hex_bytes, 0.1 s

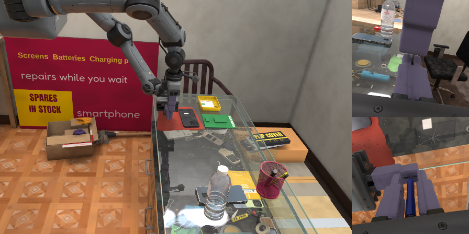R 37 613 1147, 1 100 0, 11 0 -99, 22. L 34 655 1145, 11 0 -99, -99 0 -11, 1. Base. Camera 1723, 5 50 87, 100 -9 0

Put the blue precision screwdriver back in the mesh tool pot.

80880175B800800800C43800800800800800800FF5800800800
